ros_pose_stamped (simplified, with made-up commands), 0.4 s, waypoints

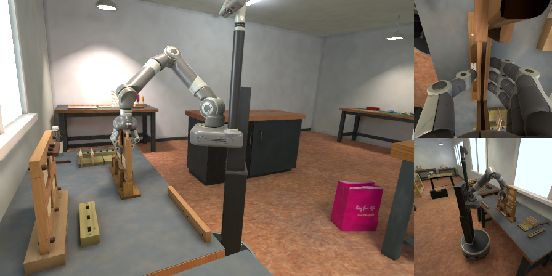R 493 226 217, 6 2 -100, 84 53 6, 22, tips 0 -25 176, 30 20 178, 0 20 178, -30 21 178. Base. Camera -32 1397 567, 8 -97 -22, -99 -9 5
pose: {position: {x: 0.4932, y: 0.2263, z: 0.2165}, orientation: {x: 0.483, y: 0.875, z: 0.025, w: 0.021}}
gripper: {position: 0.0216}
thumb: {thumb_x: 0.0000, thumb_y: -0.0248, thumb_z: 0.1759}
index: {index_x: 0.0303, index_y: 0.0198, index_z: 0.1777}
middle: {middle_x: 0.0000, middle_y: 0.0201, middle_z: 0.1775}
ring: {ring_x: -0.0303, ring_y: 0.0205, ring_z: 0.1776}
base: {forward: 0.0000, left: 0.0000, turn_left: 0.000}

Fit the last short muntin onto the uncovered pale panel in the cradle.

pose: {position: {x: 0.4935, y: 0.2264, z: 0.2841}, orientation: {x: 0.483, y: 0.875, z: 0.025, w: 0.021}}
gripper: {position: 0.0271}
thumb: {thumb_x: 0.0000, thumb_y: -0.0262, thumb_z: 0.1758}
index: {index_x: 0.0303, index_y: 0.0243, index_z: 0.1779}
middle: {middle_x: 0.0000, middle_y: 0.0230, middle_z: 0.1777}
ring: {ring_x: -0.0303, ring_y: 0.0234, ring_z: 0.1778}
